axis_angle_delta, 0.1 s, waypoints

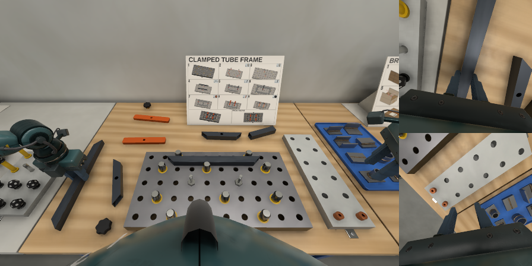R 339 -468 992, 0 1 -100, 93 -37 0, 42. L 381 407 871, 1 -1 -100, 5 -100 1, 25. Base. Head 0 45. Camera 111 0 1352, 71 0 -71, 0 -100 0

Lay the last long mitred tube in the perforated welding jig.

right position: 0.0 0.0 0.0
left position: 0.0 -0.5 4.7; rotation: -0.98 -0.20 0.03 0.4; gripper: 0.0
base: 0.0 0.0 0.0
head: -0.1 0.0
